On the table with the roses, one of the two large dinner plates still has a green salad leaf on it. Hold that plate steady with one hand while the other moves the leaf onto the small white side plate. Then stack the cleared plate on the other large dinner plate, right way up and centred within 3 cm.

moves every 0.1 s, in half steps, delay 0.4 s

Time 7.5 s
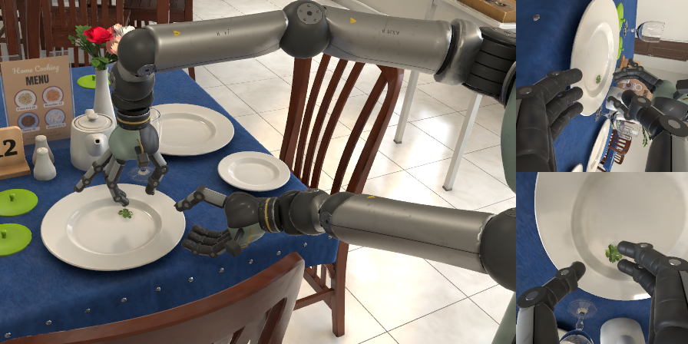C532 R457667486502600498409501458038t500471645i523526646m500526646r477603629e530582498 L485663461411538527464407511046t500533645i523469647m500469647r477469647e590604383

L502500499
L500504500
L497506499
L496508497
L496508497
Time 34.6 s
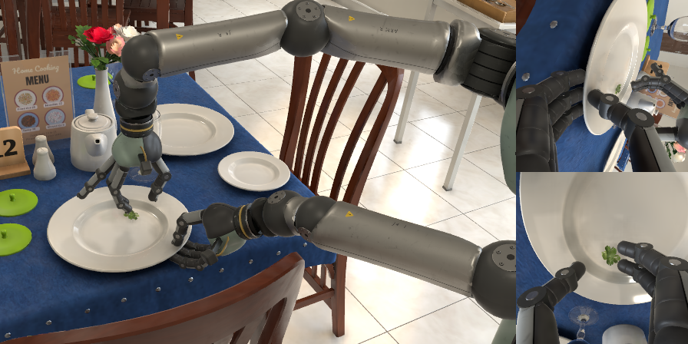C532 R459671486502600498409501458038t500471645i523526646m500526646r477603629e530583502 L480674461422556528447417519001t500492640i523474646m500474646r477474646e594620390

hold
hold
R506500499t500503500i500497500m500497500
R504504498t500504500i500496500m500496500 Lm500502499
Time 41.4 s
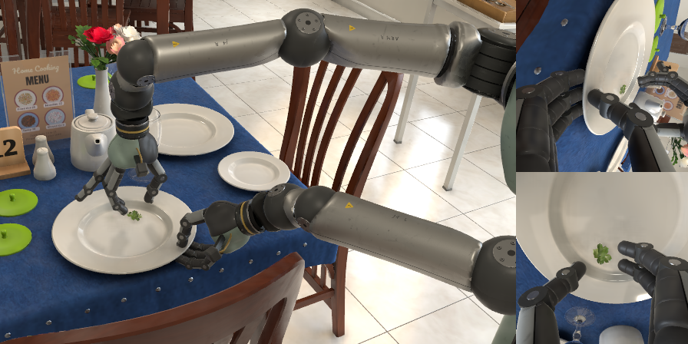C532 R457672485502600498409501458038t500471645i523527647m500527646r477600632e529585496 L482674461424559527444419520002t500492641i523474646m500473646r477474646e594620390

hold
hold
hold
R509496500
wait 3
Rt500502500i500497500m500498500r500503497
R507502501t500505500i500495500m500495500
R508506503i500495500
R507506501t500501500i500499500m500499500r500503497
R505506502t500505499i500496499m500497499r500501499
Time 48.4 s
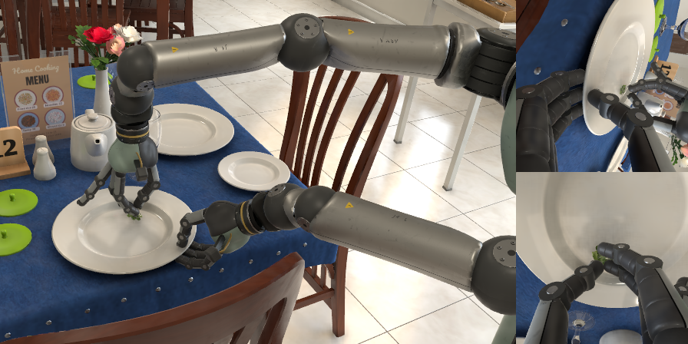C532 R457674486502600498409501458000t500493645i523504647m500509647r477597634e529588495 L481674461424559527444419520001t500492641i523474646m500474646r477474646e594620390

Rt500487500i500512500m500512500
R509498500t500489500i500510500m500510500
hold
hold
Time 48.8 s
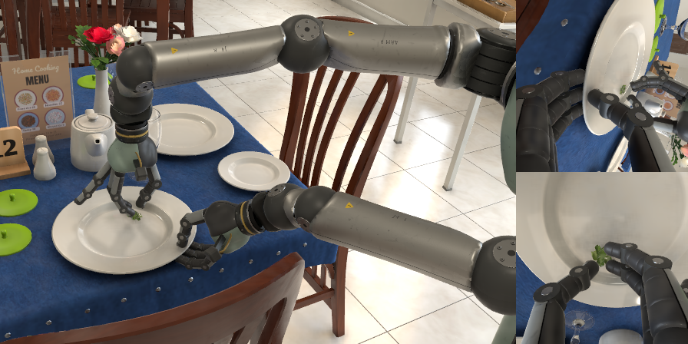C532 R456674485502600498409501458014t500484645i523515647m500515647r477600632e529588495 L481674461424559527444419520001t500492641i523474646m500474646r477474646e594620390

hold
Ri500501500
hold
hold
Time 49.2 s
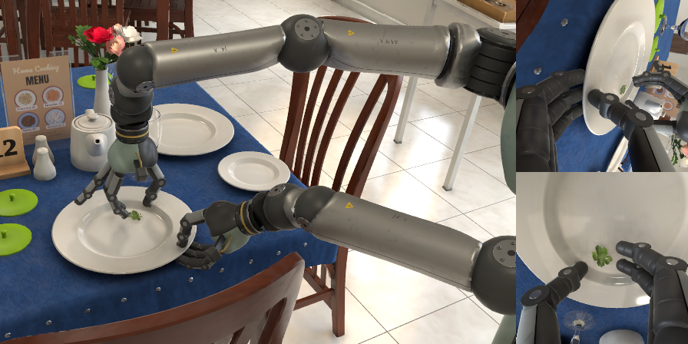C532 R457674485502600498409501458036t500472645i523526647m500526647r477601631e529588496 L482674461424559527444419520001t500492641i523474646m500474646r477474646e594620390

hold
R507498501t500503500i500497500m500497500r500502498
R505502502t500501500i500499500m500499500 Li500501500
R505504502t500505499i500497499m500496499r500501499
R505504502t500502500i500498500m500497500r500503498
R503504501i500499500m500499500
R504506500t500504499i500497499m500497499r500501499
R508506498t500502500i500498500m500498500r500502499
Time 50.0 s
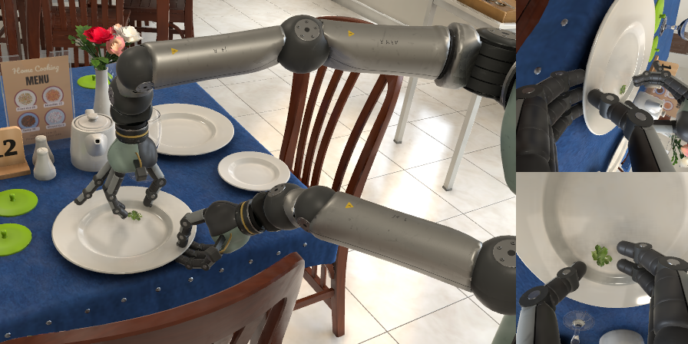C532 R456675486502600498409501458035t500473645i523525647m500525647r477600632e529589495 L482674461424559527444419520001t500492641i523474646m500474646r477474646e594620390

R508506503m500498500
R508506503i500501500m500501500
R507506501i500499500m500501500
R508504498m500500501
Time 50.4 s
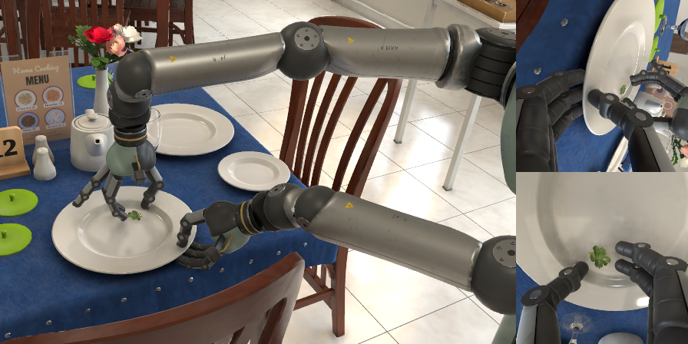C532 R456677486502600498409501458029t500476645i523523646m500522646r477602630e529590493 L482674461424559527444419520001t500492641i523473646m500474646r477474646e594620390

R508504498m500499500
R507506501m500499500
R507496501
hold
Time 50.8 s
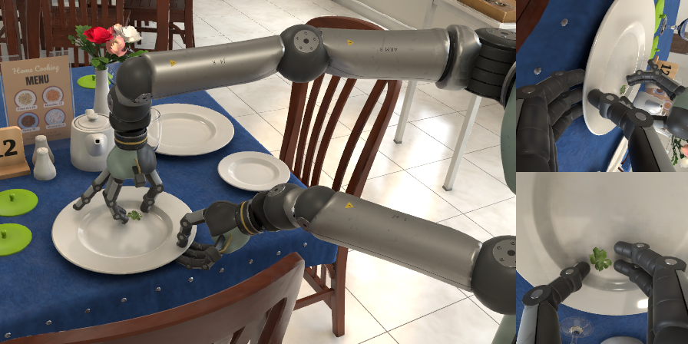C532 R456679486502600498409501458028t500477645i523522646m500522647r477602630e530592493 L482674461424559527444419521001t500492641i523473646m500474646r477474646e594620390

hold
hold
hold
hold
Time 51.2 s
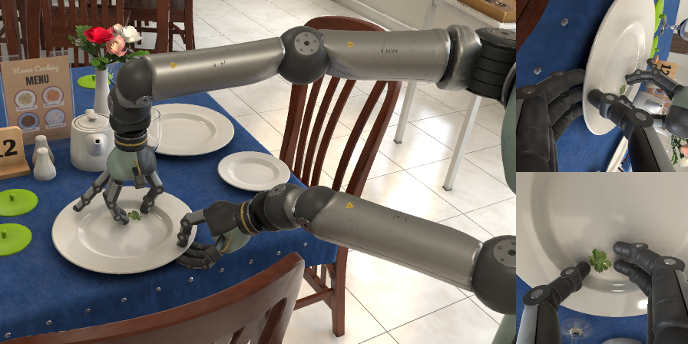C532 R456678486502600498409501458027t500477645i523522646m500521647r477602630e530592492 L482675461424559527444419521001t500492641i523473646m500473646r477474646e594620390

R509498500
R509500500t500501500i500499500m500498500
R507500501t500505500i500496500m500495500
hold
Rt500505500i500496500m500495500
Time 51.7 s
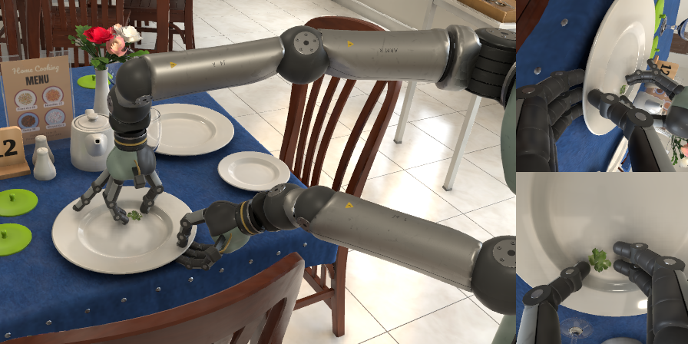C532 R456679486502600498409501458027t500477645i523522646m500521647r477602630e530592493 L482674461424559527444419521001t500492641i523473646m500473646r477474646e594620390

Rt500505500i500496500m500495500
Rt500505500i500496500m500495500
Rt500505500i500496500m500495500
Rt500505500i500496500m500495500
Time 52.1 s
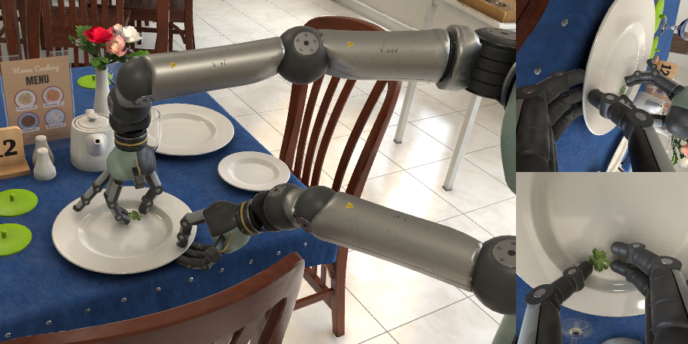C532 R456679486502600498409501458017t500481645i523517646m500516647r477602630e530592493 L482674461424559527444419521001t500492641i523473646m500473646r477474646e594620390

Rt500505500i500496500m500499500
R509502500t500499500i500496500
Ri500496500
Rt500499500i500496500
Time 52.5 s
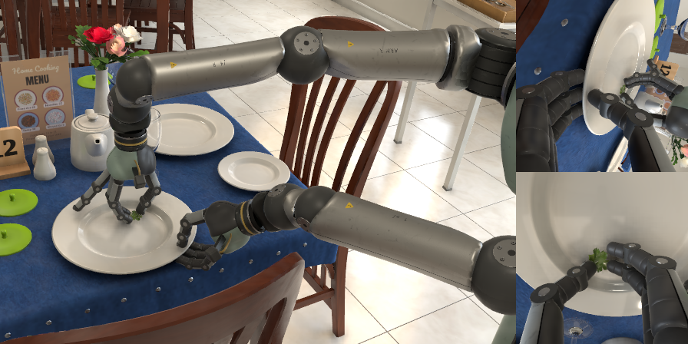C532 R456679486502600498409501458010t500486645i523513646m500513647r477602630e530592492 L482674461424559527444419521001t500492641i523473646m500473646r477474646e594620390

Ri500496500
Ri500495500
Rt500502499i500499499m500497499
Rt500505498i500498498m500495498r500499501
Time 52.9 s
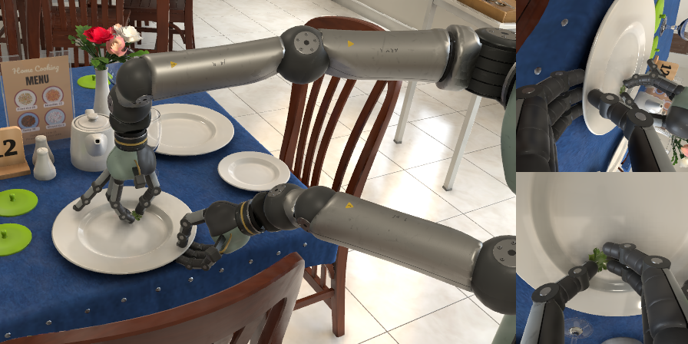C532 R456679486502600498409501458010t500486645i523509646m500513647r477602630e530592493 L482675461424559527445419521001t500492641i523473646m500473646r477474646e594620390

Rt500508497i500497498m500492497r500495504
Rr500492507
hold
Rr500494505
Rr500494504
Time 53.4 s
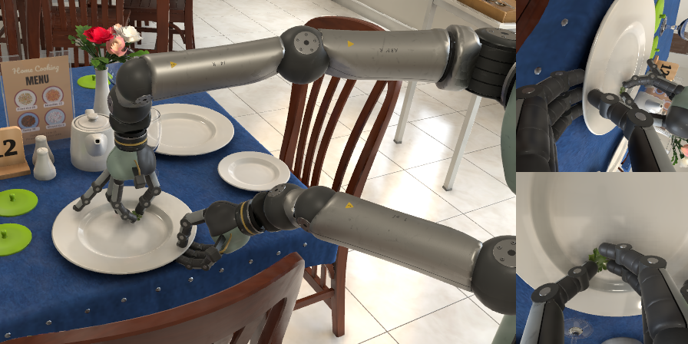C532 R456679486502600498409501458010t500486644i523506645m500513647r477600632e530592493 L482674461424559527445419521001t500492641i523473646m500473646r477474646e594620390

hold
hold
hold
hold
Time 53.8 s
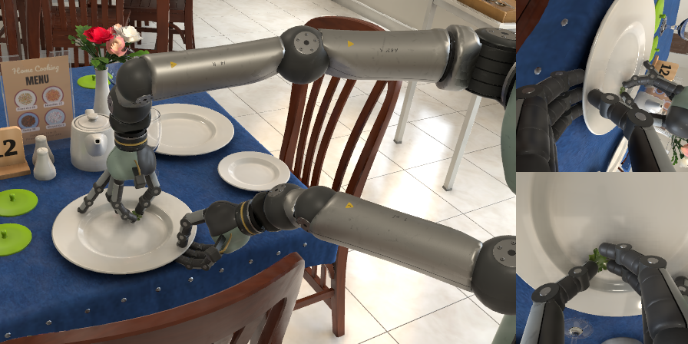C532 R456679486502600498409501458009t500486644i523506646m500513647r477592638e530592493 L482674461424559527445419521001t500492641i523473646m500473646r477474646e594620390

hold
hold
R512498501
R512496501
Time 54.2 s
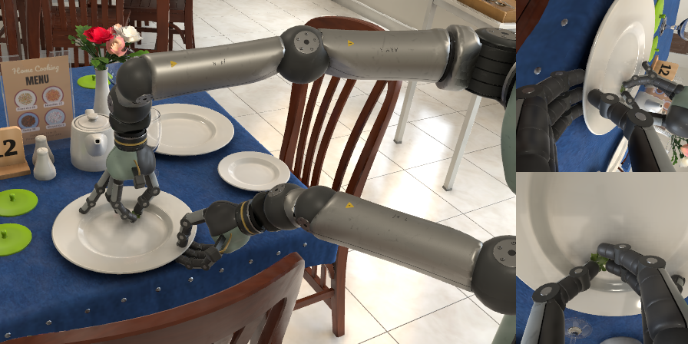C532 R455679486501600498409500458007t500488644i523504645m500512646r477589640e530592493 L482674461424559527445419520001t500492641i523473646m500473646r477474646e594620390

R512492501
R512484501
R510480502t500505498m500494498r500501499 Li500502500m500502500
R509474500t500504499i500499500m500495499r500503498
R511472499
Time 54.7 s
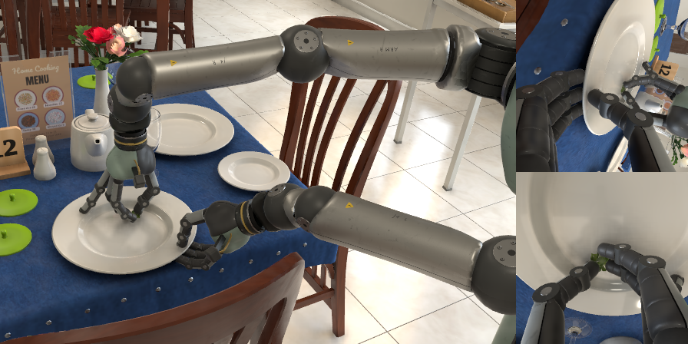C532 R455678486501600498409500458007t500488644i523504645m500512646r477588641e529591493 L482674461424559527444419521001t500492641i523473646m500473646r477474646e594620390

R509472500t500504499r500505497
R507476501t500504499i500498499m500497499e499484503
R508484498t500498502i500502502m500501501r500517487e499488503
Rt500500502i500501502m500498501e499500498
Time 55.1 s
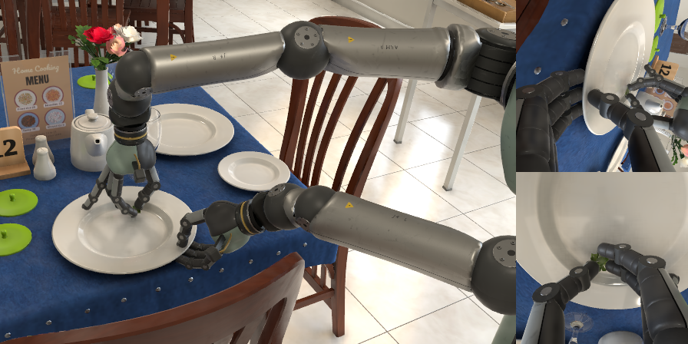C532 R456674486502600498409501458002t500489644i523504645m500509646r477584643e529588493 L482674461424559527444419521002t500492641i523473646m500473646r477474646e594620390

Rt500502502m500497501r500512490
Rt500499500i500504500m500501500r500507494 Lt500500499
R506500499t500495500i500507500m500505500r500504496
R506504499t500492500i500510500m500509500r500503497
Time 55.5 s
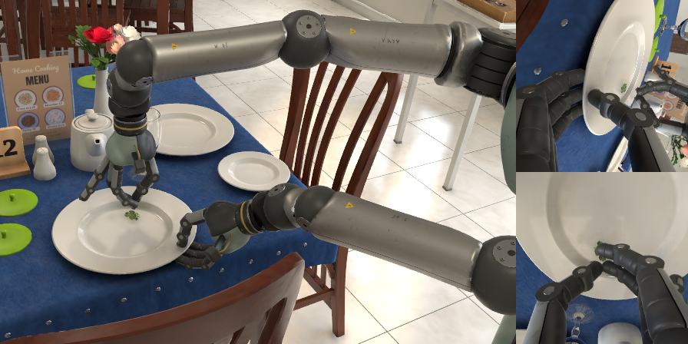C532 R456670486502600498409501458000t500491644i523504646m500508646r477594636e530585495 L482674461424559527444419521002t500493641i523474646m500473646r477474646e594620390

R509508500t500489500i500512500m500511500r500501499
R509510500t500488500i500512500m500512500
R507506501t500488500i500512500m500512500
Rt500490500i500509500m500509500
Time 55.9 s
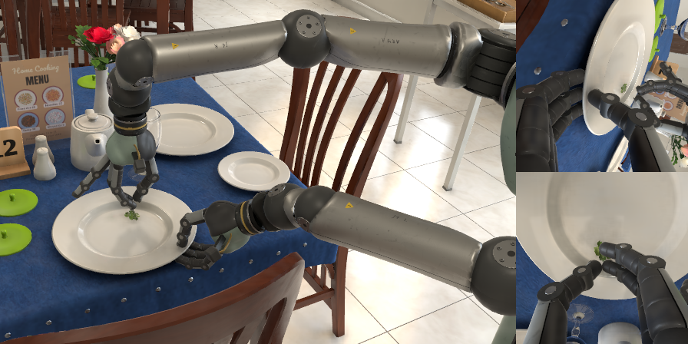C532 R456671486502600498409501458003t500489645i523509647m500510647r477602630e530586494 L482674461424559527444419520002t500493640i523474646m500473646r477474646e594620390

hold
Li500502499
Lt500500501
hold
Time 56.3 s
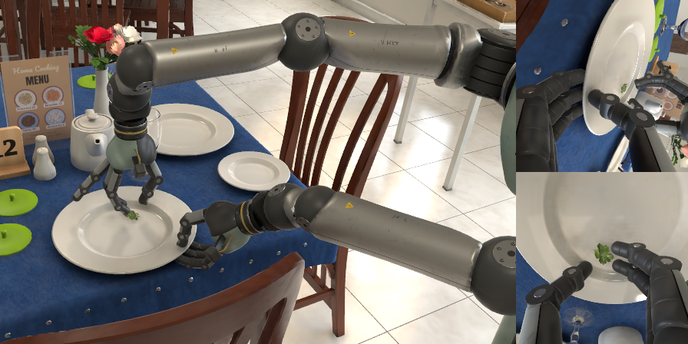C532 R456673486502600498409501458030t500476645i523523647m500523647r477603629e529587494 L482674461424559527444419521002t500493640i523474646m500473646r477474646e594620390

Rt500501500i500499500m500499500 Lm500502499
R507498501t500505500i500495500m500495500
R507500501500498500500
R504504500t500505500i500495500m500495500 Lt500499499i500501500
R504506498500496500500t500504499i500497499m500497499r500499501
R503508501501496502500t500501500i500499500m500499500r500500499 Lr500502499
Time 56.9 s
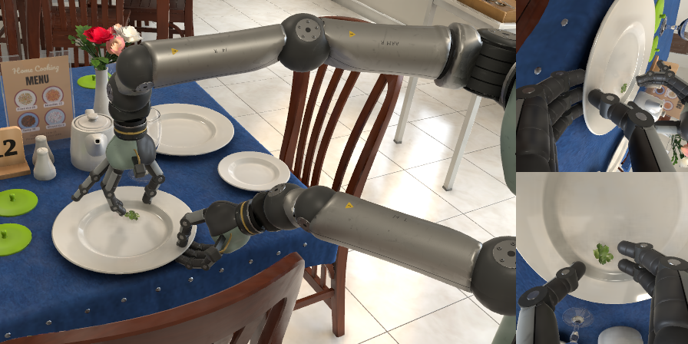C532 R456673486502600498409501458037t500472645i523526647m500527647r477603629e529587494 L482674461424559527444419520002t500493641i523474646m500474646r477474646e594620390

R504508503501496502500r500500499
R504508503500496500500t500501500m500499500r500501499
R503508501500496500500m500499500
R504506500i500499500 L504498498
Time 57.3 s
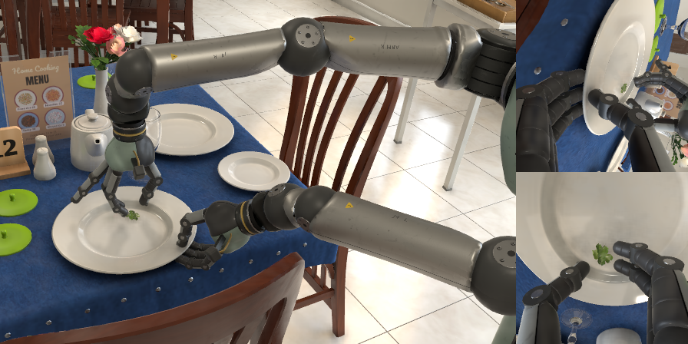C532 R455674486502600498410501456027t500477645i523521646m500521646r477602629e530589493 L482674461424559527444419520002t500493641i523474646m500473646r477474646e594620390

R505506502
R505506502
R507506501
R508504498
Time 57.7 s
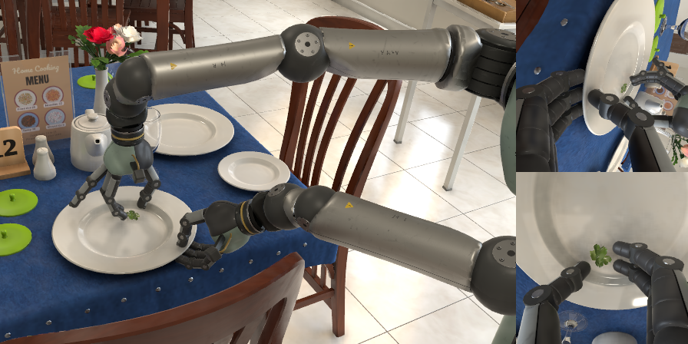C532 R454677486502600498412501453026t500478645i523521647m500521646r477603628e530591491 L481675461424559527444419520002t500493640i523474646m500474646r477474646e594620390

hold
hold
hold
hold
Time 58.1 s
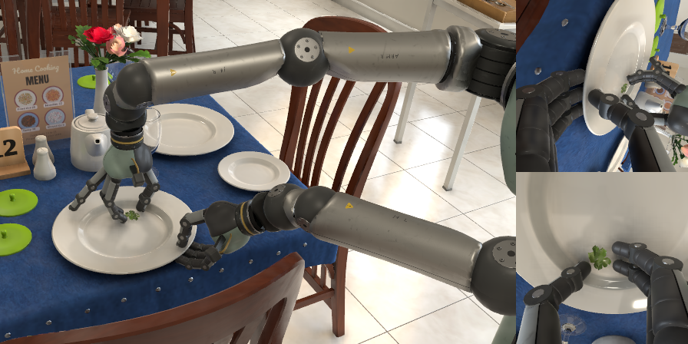C532 R454679486502600498412501453025t500478645i523520647m500520646r477603629e530592491 L482675461424559527444419521002t500493641i523474646m500474646r477474646e594620390

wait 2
R507500501
R507502501 Li500502499
R504502500
R504504500t500499501
hold
R507504501
Ri500501500
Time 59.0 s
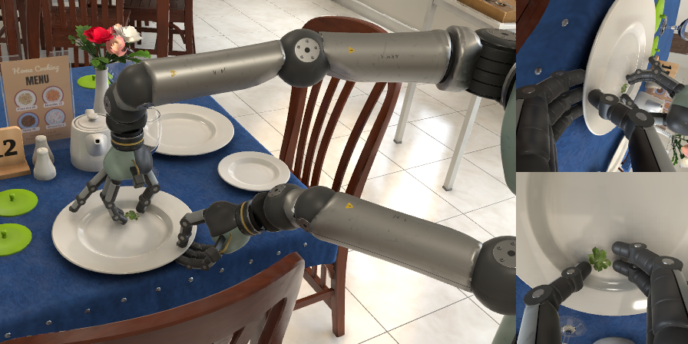C532 R454679486502600498412501453024t500478645i523520646m500520646r477603629e530593490 L482675461424559527444419520002t500493640i523474646m500474646r477474646e594620390

hold
Rt500501500i500499500m500499500
Rt500505500i500495500m500496500
hold
Ri500495500m500496500
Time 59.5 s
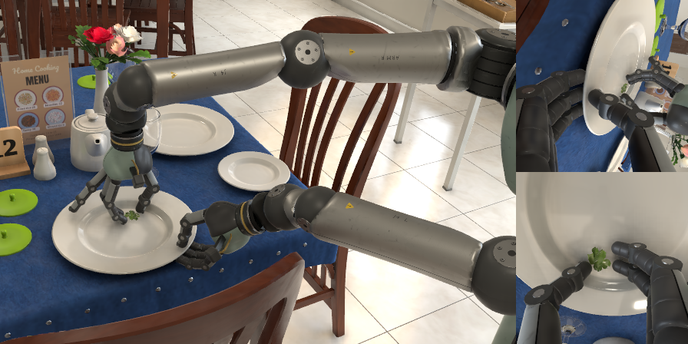C532 R454679486502600498412501453024t500479645i523520646m500520646r477603629e530593490 L482675461424559527444419520002t500493641i523474646m500474646r477474646e594620390

Rt500505500i500495500m500496500
Rt500505500i500495500m500496500
Rt500505500i500495500m500496500
Rt500505500i500495500m500496500
Rt500505500i500495500m500496500
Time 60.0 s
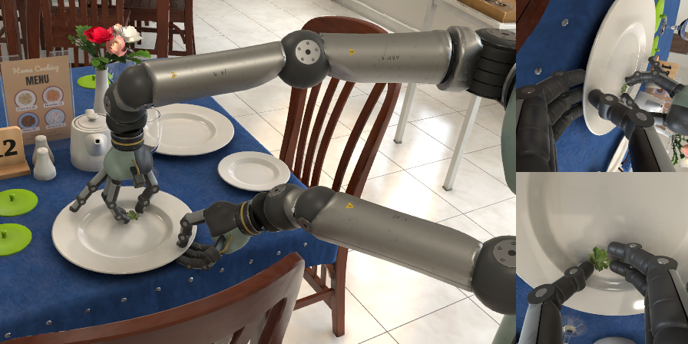C532 R454679487503600499411502454016t500482645i523514647m500515646r477603629e530593490 L482675461424559527445419521002t500493641i523474646m500474646r477474646e594620390

Rt500506500i500495500m500495500
Rt500506500i500495500m500499500
Rt500503498i500499499m500498499r500499501
Rt500506497i500498498m500495498r500496504
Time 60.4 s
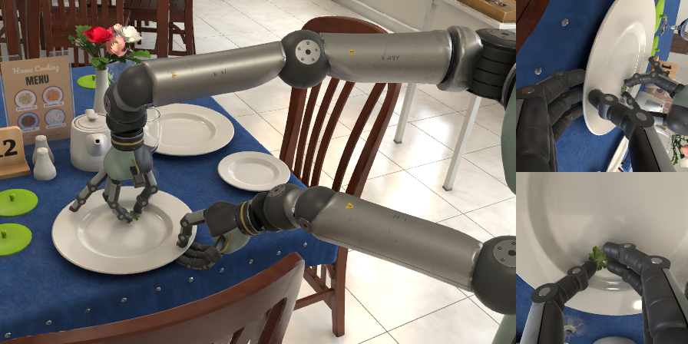C532 R454679486502600499412501453010t500485645i523509647m500513647r477603629e530593490 L482675461424559527445419521002t500493641i523474646m500474646r477474646e594620390

Rt500509496i500496497m500493497r500494505
Rt500509496r500494505
Rr500494505
Rr500494505
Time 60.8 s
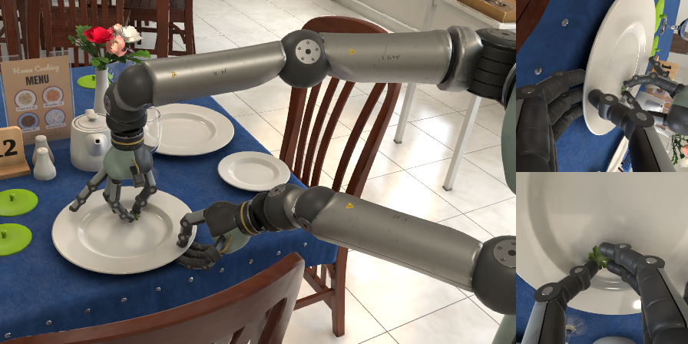C532 R454679486502600498412501453009t500486645i523506646m500513647r477602630e530593490 L482675461424559527445419521002t500493641i523474645m500474646r477474646e594620390

R506506499r500493505
hold
hold
Rr500494504
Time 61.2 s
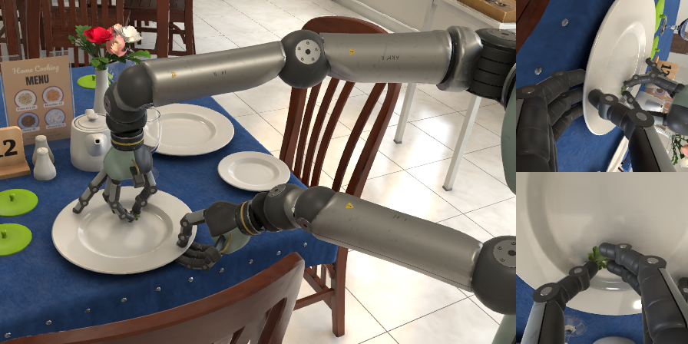C532 R454679486502600499412501453009t500486645i523506646m500513646r477595636e530593490 L482675461424559527445419521002t500493641i523474645m500474646r477474646e594620390

hold
hold
hold
R507504501
R507500501
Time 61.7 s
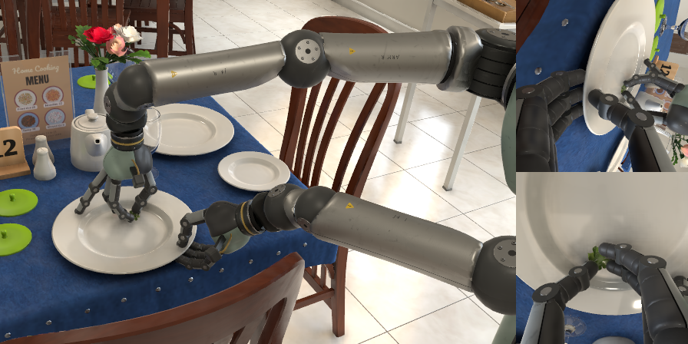C532 R454679486502600498412501453009t500486645i523506646m500513646r477592638e530593490 L482675461424559527445419520002t500493641i523474645m500474646r477474646e594620390

R509496500
R509492500 Li500501500
R509484500
R509476500500500500500
R509472500r500497502 Li500502500
R509472500
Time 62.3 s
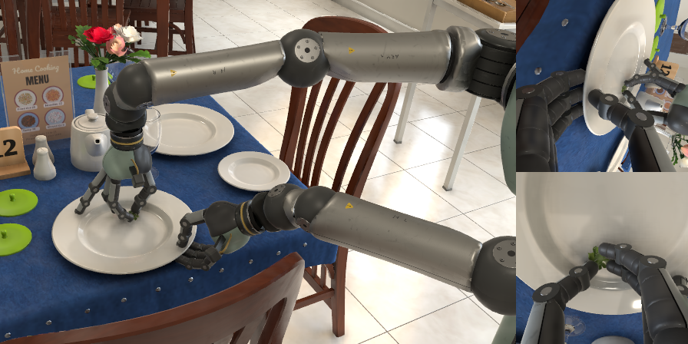C532 R454678486502600498412501453009t500487645i523506646m500513647r477589640e530592491 L482675461424559527444419521002t500493641i523474646m500474646r477474646e594620390

R509472500
R509476500
Rr500501499
R507494501
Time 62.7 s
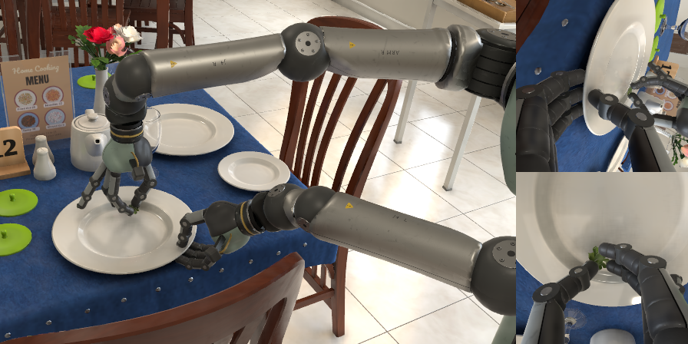C532 R454673486502600498412501453009t500487645i523506646m500513647r477586642e530589491 L482675461424559527444419521002t500493640i523474646m500474646r477474646e594620390

Rr500500499
Rr500498501
R509498500r500496502
R519498506498498501500r500495503
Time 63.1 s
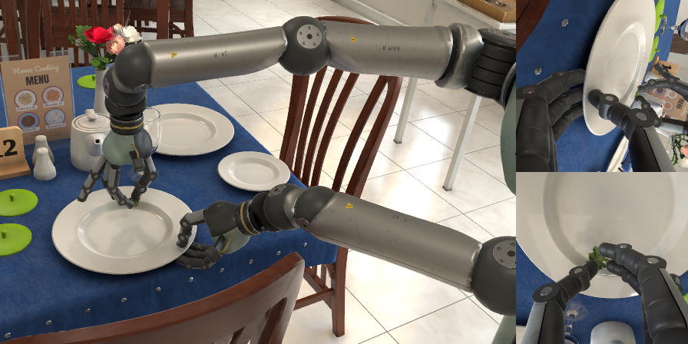C532 R454671486502600498412501453009t500487645i523506646m500513647r477586642e530587491 L482675461424559527444419520002t500493640i523474646m500474646r477474646e594620390

R531496516498496501500
R546492524498492501500
R555488528497490504500
R561484532496488505500
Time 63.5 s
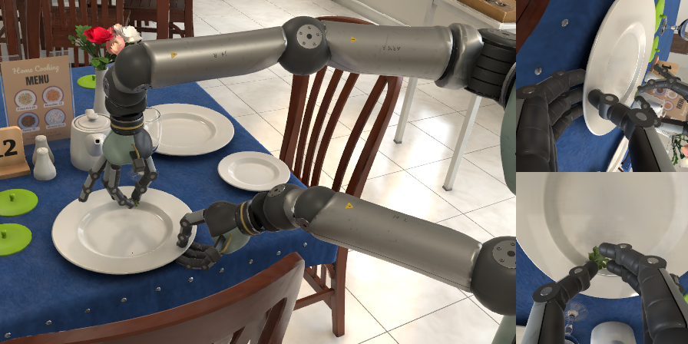C532 R455671487502600498412501453009t500487645i523506646m500513647r477582643e530586494 L482675461424559527444419520002t500493641i523474646m500474646r477474646e594620390

R571486538496486505500
R579490545496486505500
R580492551496486505500
R579496554496484505500
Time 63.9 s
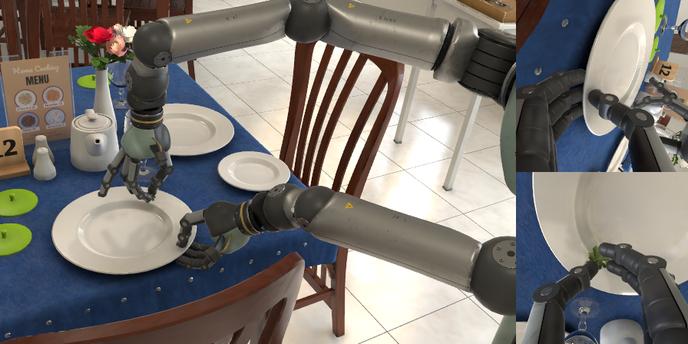C532 R464668493499600496415497447009t500487645i523506646m500513647r477580645e533580522 L482675461424559527444419521002t500493641i523474646m500474646r477474646e594620390

R576498553496484506500
R578502557496486506500
R576502558496486505500 Lr500501500
R575506558496484505500
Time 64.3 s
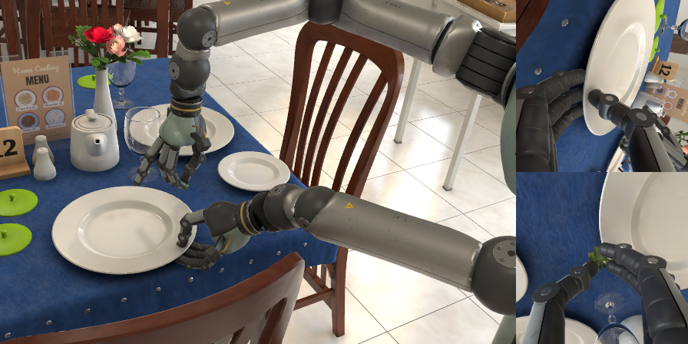C532 R480667504495600492422491438008t500487645i523506646m500513647r477580645e545581548 L482675461424559527444419521002t500493641i523474646m500474646r477474646e594620390

R573508559496484506500
R574510561496486506500
R569510557496488506500
R564510551498488505500
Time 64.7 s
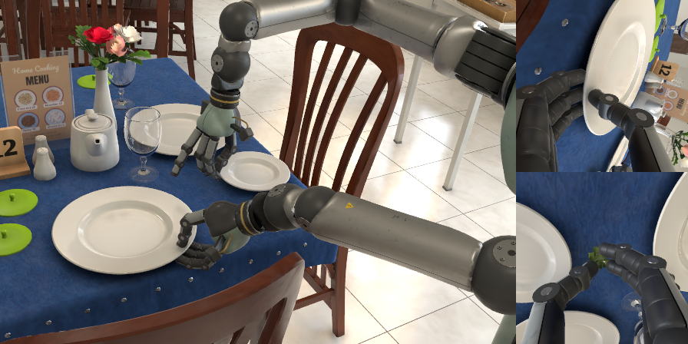C532 R496668516490599489430485430009t500487645i523506646m500513647r477580645e561588566 L482675461424559527444419521002t500493641i523474646m500474646r477474646e594620390

R552510541499492503500e561512527
R540508531498494501500e546496519
R527506522500498500500e526490511
R515502512e516494505
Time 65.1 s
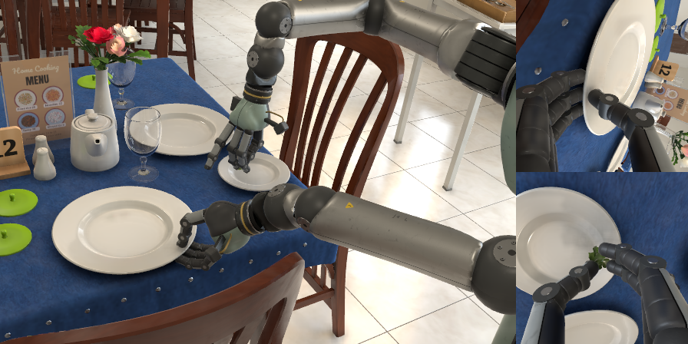C532 R511670529486598485438480424009t500487645i523506646m500513647r477580645e581596578 L482675461424559527444419521002t500493641i523474646m500474646r477474646e594620390

R506500504
hold
hold
Li500502499
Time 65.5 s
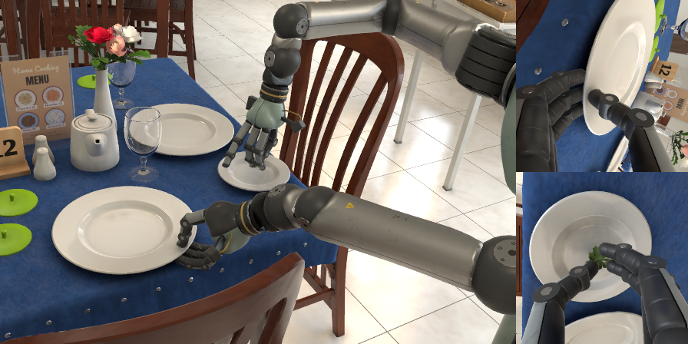C532 R517672534486598485440480423009t500487645i523506646m500513647r477580645e589596581 L482675461424559527444419520002t500493641i523474646m500474646r477474646e594620390

hold
hold
R500498500
R497498499
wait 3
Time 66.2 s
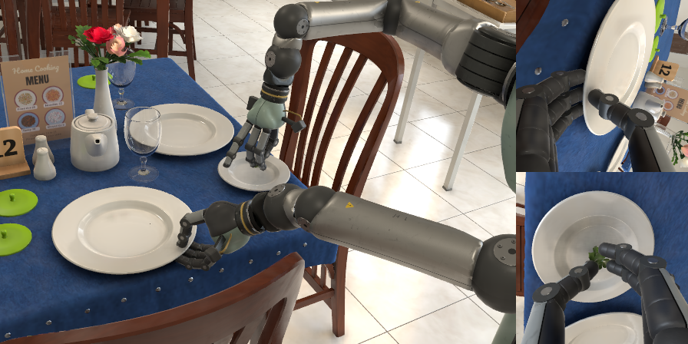C532 R516672534486598485440480423009t500487645i523506646m500513647r477580645e588595581 L482675461424559527444419521002t500493641i523474646m500474646r477474646e594620390

hold
R503502501
R501506502e496490500
R501508502e497490499
R501508502e497492499
R499506503e497490499 Lm500501500
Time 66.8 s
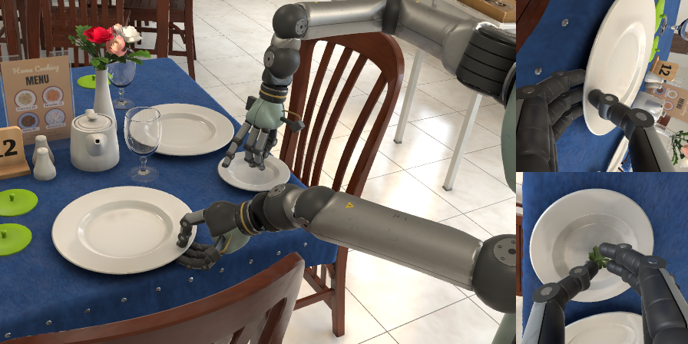C532 R516672534486598485440480423009t500487645i523506646m500513647r477580645e588595581 L482675461424559527444419521002t500493641i523474646m500474646r477474646e594620390

R502508504e497490499
R500506500e499490498
R502508499
R504508498
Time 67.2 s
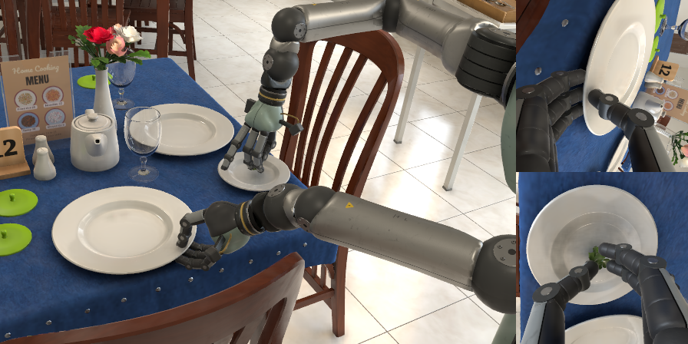C532 R515675535486598485440480423009t500487645i523506646m500513647r477580645e588593581 L482675461424559527444419521002t500493641i523474646m500474646r477474646e594620390

R504508500
R502498499
hold
R502496499
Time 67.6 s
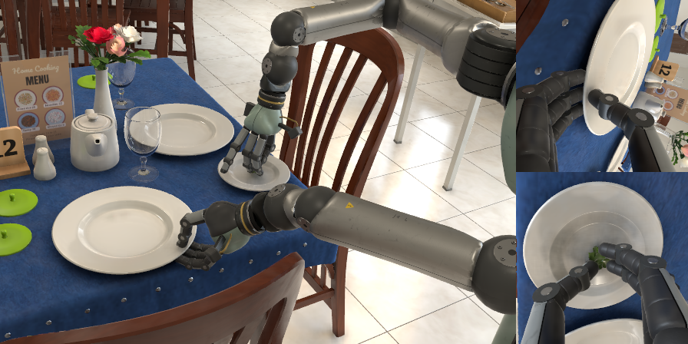C532 R515677535486598485440480423009t500487645i523506646m500513647r477580645e587592581 L482675461424559527444419521002t500493641i523474646m500474646r477474646e594620390

hold
hold
hold
Ri500495498m500492497r500500499
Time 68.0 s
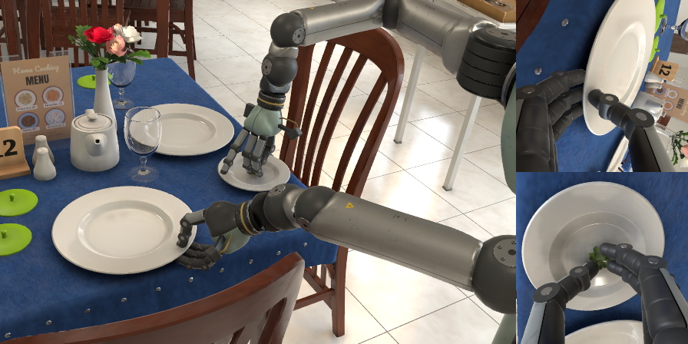C532 R515677535486598485440480423009t500487644i523506646m500513647r477580645e587592581 L482675461424559527444419521002t500493640i523474646m500474646r477474646e594620390

Rt500506498i500498499m500494498r500504498
Rt500499499i500505500m500500499r500512493
Rt500493500i500512501m500505500r500519488
Rt500491500i500514501m500507500r500516488
Rt500492501
Rr500504496
Ri500502500r500507494
hold
